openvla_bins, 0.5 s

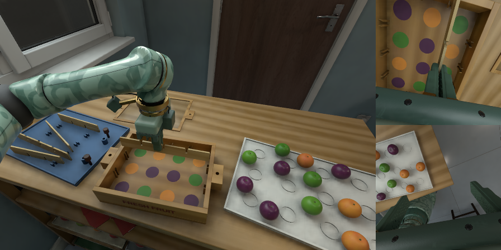R 530 33 194, 0 75 66, 90 29 -33, 110. L -79 53 485, -3 75 67, 20 -65 73, 3. Base. Head 26 41. Camera 456, 0 -75 -66

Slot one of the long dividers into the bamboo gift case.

128 128 128 128 128 128 255 130 137 135 128 126 130 0 128 128 128 128 128
